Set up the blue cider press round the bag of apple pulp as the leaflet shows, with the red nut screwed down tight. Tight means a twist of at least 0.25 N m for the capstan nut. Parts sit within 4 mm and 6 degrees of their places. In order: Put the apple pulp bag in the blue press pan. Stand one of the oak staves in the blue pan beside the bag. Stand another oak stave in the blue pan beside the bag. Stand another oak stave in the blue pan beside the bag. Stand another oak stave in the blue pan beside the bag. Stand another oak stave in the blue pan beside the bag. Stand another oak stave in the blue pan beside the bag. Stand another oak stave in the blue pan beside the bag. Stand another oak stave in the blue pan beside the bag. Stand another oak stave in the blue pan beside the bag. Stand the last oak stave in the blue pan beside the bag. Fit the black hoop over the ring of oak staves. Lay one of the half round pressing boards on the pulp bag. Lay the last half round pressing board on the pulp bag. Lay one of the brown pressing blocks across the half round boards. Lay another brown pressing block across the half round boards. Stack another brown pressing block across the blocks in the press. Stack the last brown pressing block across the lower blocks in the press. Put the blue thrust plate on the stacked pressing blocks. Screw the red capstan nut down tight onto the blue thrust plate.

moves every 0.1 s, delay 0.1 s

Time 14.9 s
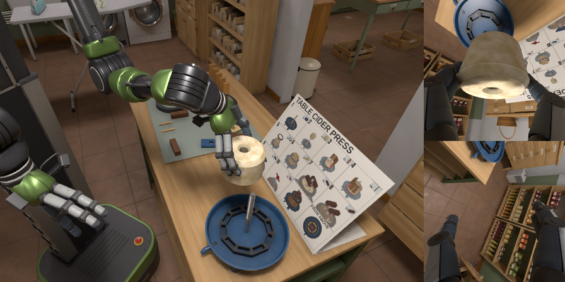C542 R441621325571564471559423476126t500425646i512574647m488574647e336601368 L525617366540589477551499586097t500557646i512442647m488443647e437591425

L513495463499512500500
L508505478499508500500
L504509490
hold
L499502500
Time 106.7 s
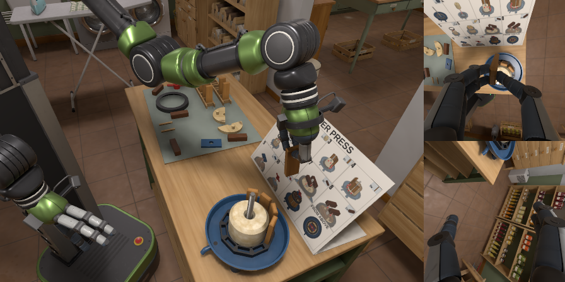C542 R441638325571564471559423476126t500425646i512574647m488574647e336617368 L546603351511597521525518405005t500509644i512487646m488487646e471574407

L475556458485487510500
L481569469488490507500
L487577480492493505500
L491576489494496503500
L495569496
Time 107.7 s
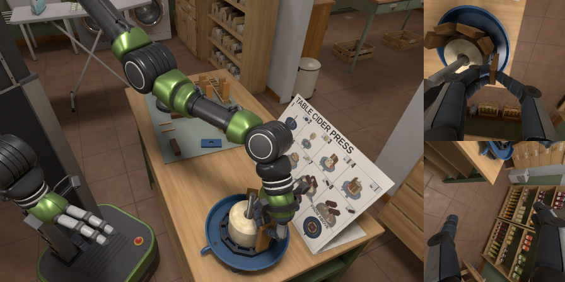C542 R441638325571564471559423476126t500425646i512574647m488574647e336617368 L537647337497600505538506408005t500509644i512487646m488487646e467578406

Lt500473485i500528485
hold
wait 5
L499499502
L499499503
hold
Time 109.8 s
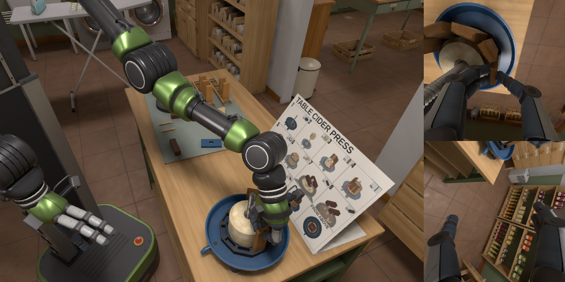C542 R441638325571564471559423476126t500425646i512574647m488574647e336617368 L536655339498600508537508408005t500509644i512487646m488487646e467578407

hold
hold
hold
Lt500480490i500522489m500521489
L499500501501500501500t500493497i500508497m500508497
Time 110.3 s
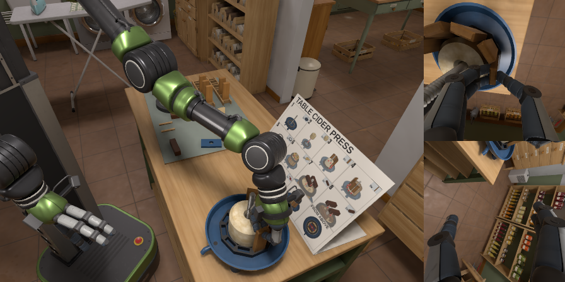C542 R441638325571564471559423476126t500425646i512574647m488574647e336617368 L536655339498600508537508408005t500509644i512487646m488487646e467578406

L499500501502500501500t500501500i500499500m500499500
L499500500t500502500i500498500m500498500
L499500499502500501500t500503500i500497500m500497500
L500497499502500501500t500504500i500496500m500496500
L500486499502500501500t500515500i500488500m500489500
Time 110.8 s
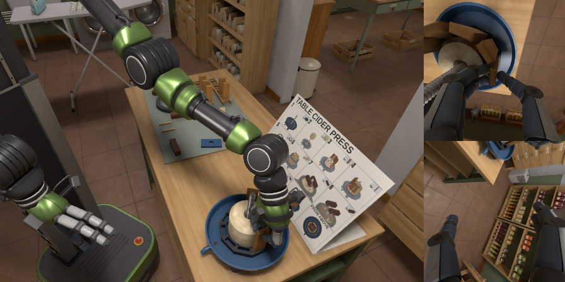C542 R441638325571564471559423476126t500425646i512574647m488574647e336617368 L537655339496599510537511408012t500513645i512484646m488484646e469574405

L499474500t500513500i500491500m500491500
L498458503t500510500
L497447508
L496444516t500501501
L494449525500500500500
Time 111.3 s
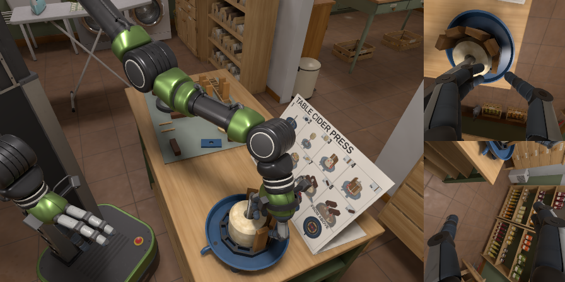C542 R441638325571564471559423476126t500425646i512574647m488574647e336617368 L537639340496599511537512408035t500526645i512475646m488475646e466579407

L491461538499500500500
L489474551
L486490565499500500500
L484502575499501500500
L482512580499501500500
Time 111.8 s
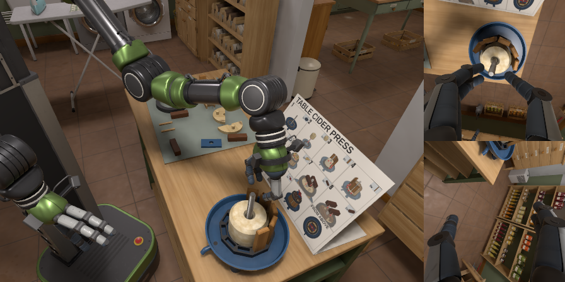C542 R441638325571564471559423476126t500425646i512574647m488574647e336617368 L533630360497600509537510408035t500526646i512474646m488475646e460594420

L482517582499501500500
L482519582499500500500
L482520582499500500500
L482520582
L482520582499500500500
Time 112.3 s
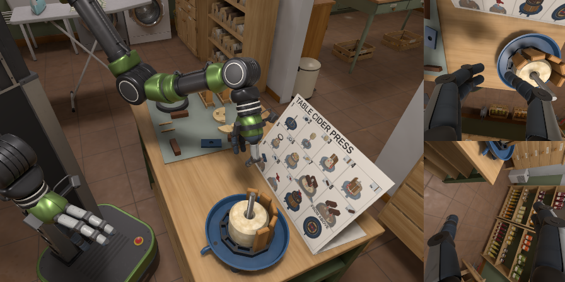C542 R441637325571564471559423476126t500425646i512574647m488574647e336617368 L526637393498600507537507407035t500526646i512474646m488475646e447609440

L482519581
L482519581
L482519581
L482520581
L482520580
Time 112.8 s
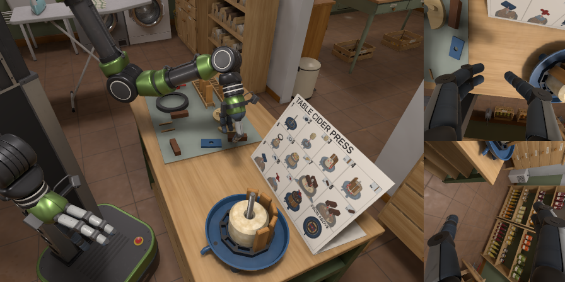C542 R441637325571564471559423476126t500425646i512574647m488574647e336617368 L520645427498600506537506407035t500526646i512474646m488475646e434615453

L482520580501499500500
L482519580
L482519580
L482519580
L482520580501500501500
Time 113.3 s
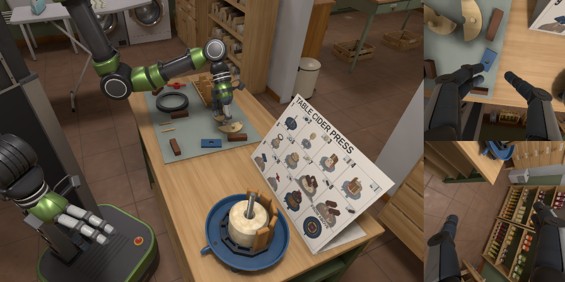C542 R441637325571564471559423476126t500425646i512574647m488574647e336617368 L514653460498600506538506408035t500526646i512474646m488475646e425617460

L482521580
L482522578
L484524573502500500500
L485526565
L489526549
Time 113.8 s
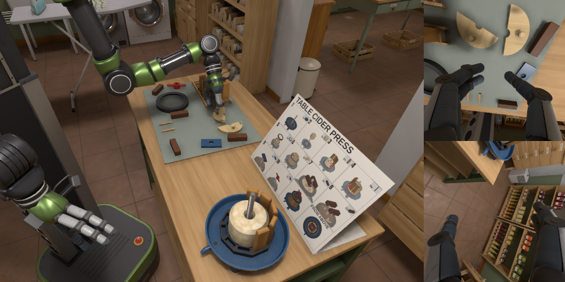C542 R441637325571564471559423476126t500425646i512574647m488574647e337617368 L508662488498600506538507408035t500526646i512474646m488475646e425617464

L492524533
L495516517
L497508507
hold
hold
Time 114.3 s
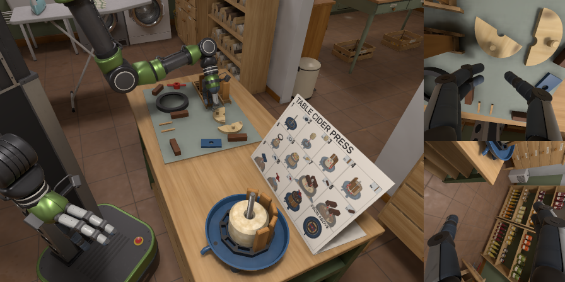C542 R441638325571564471559423476126t500425646i512574647m488574647e337617368 L506669499498600508537508408035t500526646i512474646m488475646e426617468

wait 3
L499499499
hold
hold
R498497500 L499497499
R498491500e500492500 L499491499e500492500
R499482500e500483500 L499482500e500483500
R499472499e501475500 L499472500e500475500
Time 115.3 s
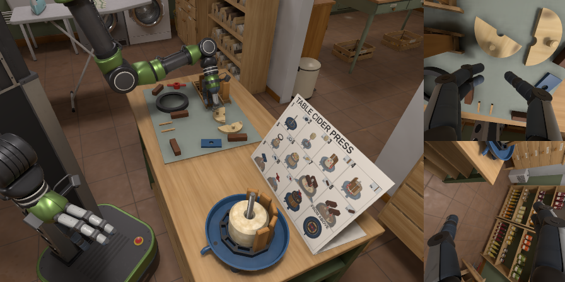C542 R441636326571564471559423476126t500425646i512574647m488574647e337616368 L506668499498600508537508408035t500526646i512474646m488475646e426615468

R499466500e502472499 L498466500e501472500
R498467500e502472499 L498467500e500472500
R499470500e501472500 L498469500e501472500
R499473499e500472500 L499472500e501472500
R499477499e498472501 L499476500e500472500
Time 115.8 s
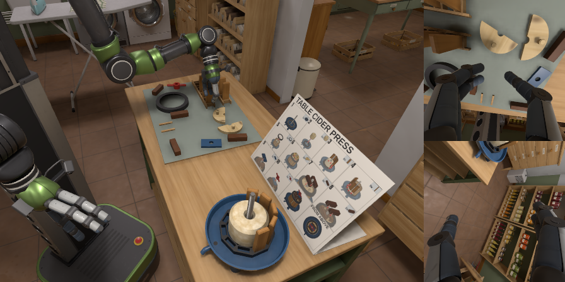C542 R441624326571564471559423476126t500425646i512574647m488574647e337604368 L506656499498600508537508408035t500526646i512474646m488475646e426603468

R498484500e497478501 L499484500e500479500
hold
hold
hold
hold
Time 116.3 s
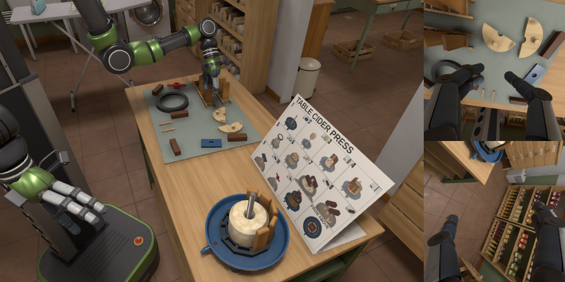C542 R441619326571564471559423476126t500425646i512574647m488574647e336599368 L506651499498600508537508408035t500526646i512474646m488475646e426598468

L498492503
L497486509500501499500
L494485522499501497500
L491489536499502496500
L486496553498503494500
L484501565499504493500
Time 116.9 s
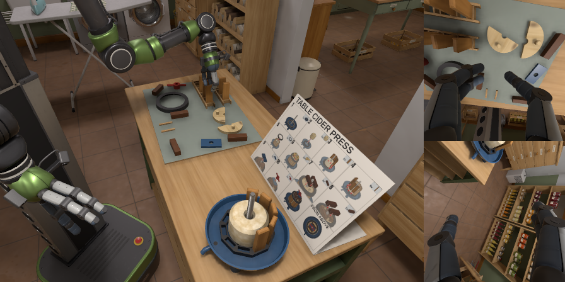C542 R441619325571564471559423476126t500425646i512574647m488574647e336599368 L505647506501600507536506407035t500526646i512474646m488475646e427597471

L482504574499504491500
L482505577500503491500
L482504576501502491500
L483505571502502492500
L485508559502501493500
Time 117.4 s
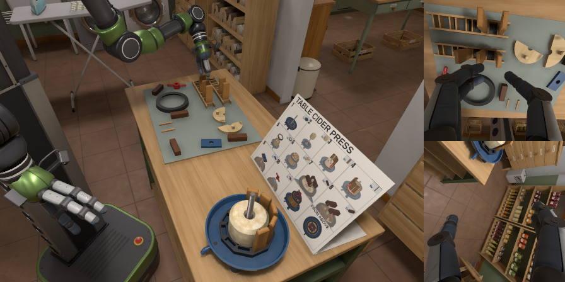C542 R441619326571564471559423476126t500425646i512574647m488574647e337599368 L499649536513599505532500405035t500526646i512474646m488475646e431593486

L488512545502501495500
L491517528
L495520515501500498500
L497516506
R499500499
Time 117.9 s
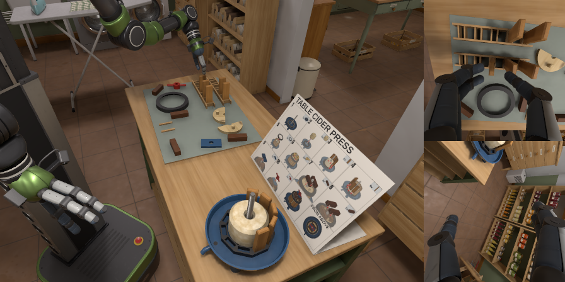C542 R441619326571564471559423476126t500425646i512574647m488574647e337599368 L496655552519598506531500405035t500526646i512474646m488475646e432590494

R499500499
hold
hold
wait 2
L499506500t500494500i500504500m500505500
L499512500
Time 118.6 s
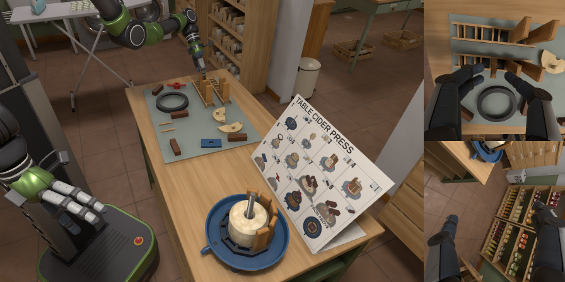C542 R441619326571564471559423476126t500425646i512574647m488574647e337599368 L496657552519598506531500405034t500526646i512474646m488475646e432590494

L499517500t500494500i500504500
L499517500t500494500i500504500m500505500
L500513500t500494500i500504500m500504500
L499508500t500494500i500504500m500504500
Lt500494500i500504500m500505500
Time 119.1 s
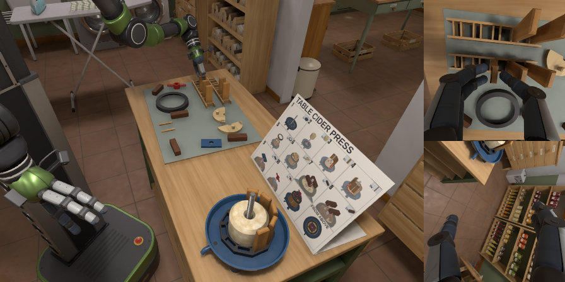C542 R441619326571564471559423476126t500425646i512574647m488574647e337599368 L496664552519598506531500405017t500516646i512481646m488482646e433589495

Lt500494500i500504500
Lt500494500i500504500m500505500
L499500499500501500500t500497500i500504500m500502500
Li500500501m500501500
Lt500486493i500509496m500510496
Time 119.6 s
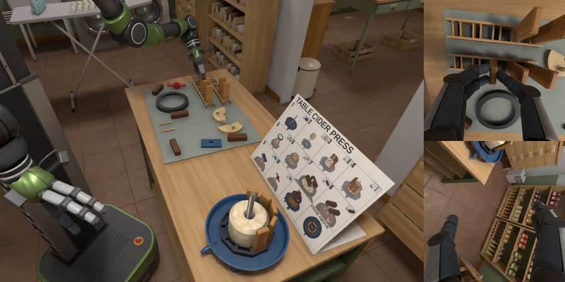C542 R441619325571564471559423476126t500425646i512574647m488574647e337599368 L496664552520598506531500405009t500511646i512485647m488485647e433589495

Lt500475485i500519491m500520491
Lt500468478i500526486m500527486
Li500525487
L499496500t500471481
L499486499
L499474499
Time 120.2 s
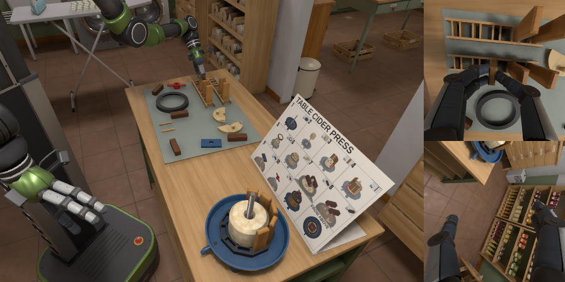C542 R441619326571564471559423476126t500425646i512574647m488574647e337599368 L496664552519598506531500405005t500508644i512485646m488486646e433589495

L499457498500499499500
L500443495501499499500
L502435488502497499500
L505435479502496498500
L508445466503493497500
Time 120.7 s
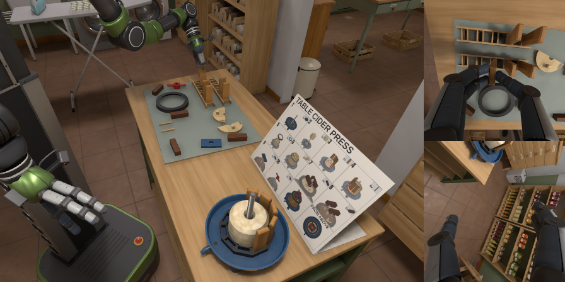C542 R441619326571564471559423476126t500425646i512574647m488574647e337599368 L497645550520598508533501405005t500508644i512485646m488486646e431592490

L511458454504491497500
L515476438506488496500
L517488426507487496500
L517498417507487496500
L516501413506489497500
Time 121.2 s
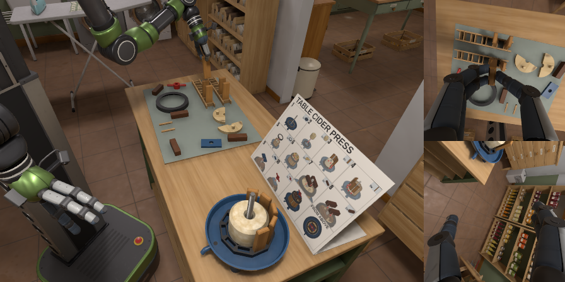C542 R441619326571564471559423476126t500425646i512574647m488574647e337599368 L502632529523596519546507411005t500508644i512485646m488486646e422598471

L514502412505491498500
L513501412504494499500
L511501413
L510501413501499500500
L508501413499501501500
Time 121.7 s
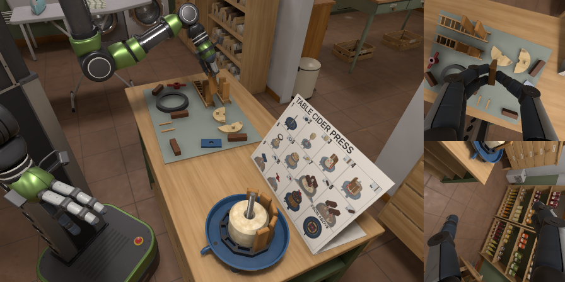C542 R441619325571564471559423476126t500425646i512574647m488574647e337599368 L508632493521594528555512417005t500508644i512485646m488486646e409600458

L508500413
L507499412498503502500
L508499412497504502500
L509500412497505502500t500472482i500526487m500528486
L509500413496505502500
